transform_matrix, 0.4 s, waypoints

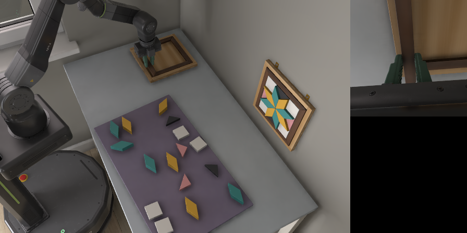R 629 -79 62, 0 0 -100, 96 -28 0, 20. Base. Camera -61 -997 1169, 41 44 -80, 73 -68 0
matrix: 0.280 0.960 0.000 0.629 0.960 -0.280 0.001 -0.079 0.001 0.000 -1.000 0.062; gripper: 0.020
base: 0.000 0.000 0.000

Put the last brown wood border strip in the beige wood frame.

matrix: 0.280 0.960 -0.001 0.634 0.960 -0.280 0.001 -0.056 0.000 -0.002 -1.000 0.039; gripper: 0.000
